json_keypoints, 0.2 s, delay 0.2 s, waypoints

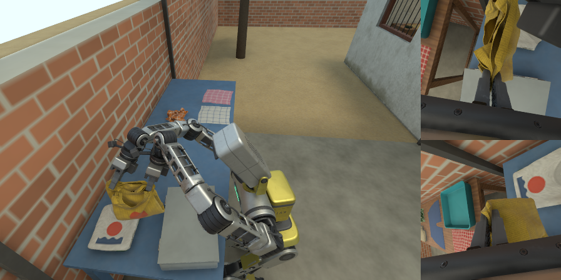R 598 -6 361, 55 42 -72, -14 -81 -58, 5. L 461 22 364, 41 17 -90, -16 -95 -26, 5. Base. Camera 298 552 1013, -10 -76 -65, -99 14 -1
{"right": {"points": [531.4, -56.0, 447.7, 599.7, 4.5, 368.7, 596.2, -15.9, 354.1]}, "left": {"points": [412.0, 1.1, 471.2, 459.1, 9.8, 360.5, 463.2, 34.0, 367.1]}, "base": [0.0, 0.0, 0.000]}

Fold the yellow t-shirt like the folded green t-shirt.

{"right": {"points": [555.5, -48.8, 433.7, 628.6, 16.0, 362.8, 625.4, -2.6, 346.9]}, "left": {"points": [441.7, 11.6, 464.7, 488.6, 21.0, 354.0, 492.6, 43.9, 360.3]}, "base": [-0.9, 0.0, 0.000]}
